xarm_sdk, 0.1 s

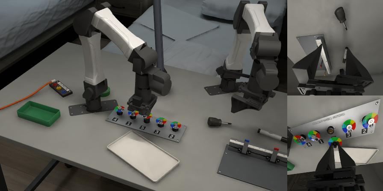R 231 -127 72, 2 -3 -100, 68 73 -1, 15. L 351 172 139, 1 -1 -100, -54 84 -2, 75. Camera 1203 -438 861, -78 24 -57, 27 96 3
right.set_servo_cartesian([231.2, -127.4, 71.8, -179.4, 2.0, 136.9])
right.set_gripper_position(166)
left.set_servo_cartesian([351.3, 172.2, 139.0, -179.0, 0.1, -147.2])
left.set_gripper_position(850)

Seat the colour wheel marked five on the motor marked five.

right.set_servo_cartesian([214.1, -121.9, 68.8, -179.3, 1.4, 140.2])
right.set_gripper_position(53)
left.set_servo_cartesian([351.4, 172.4, 138.9, -179.0, 0.2, -147.2])
